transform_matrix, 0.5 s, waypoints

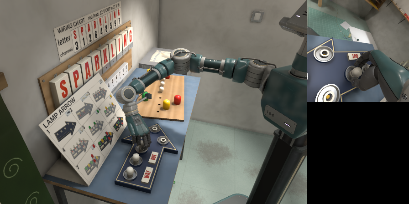R 560 -251 63, 1 1 -100, -15 99 0, 35, tips 15 22 124, 24 72 125, 7 72 125, -10 40 66, -22 39 60. Base. Camera 840 417 758, -37 -75 -55, -90 43 3
matrix: -0.989 -0.149 0.010 0.560 -0.149 0.989 0.006 -0.251 -0.011 0.005 -1.000 0.063; gripper: 0.035; thumb: 0.015 0.022 0.124; index: 0.024 0.072 0.125; middle: 0.007 0.072 0.125; ring: -0.010 0.040 0.066; little: -0.022 0.039 0.060
base: 0.000 0.000 0.000

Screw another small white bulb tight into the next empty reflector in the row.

matrix: -0.365 -0.931 0.011 0.562 -0.931 0.365 0.001 -0.249 -0.005 -0.010 -1.000 0.062; middle: 0.007 0.071 0.125; little: -0.021 0.039 0.060
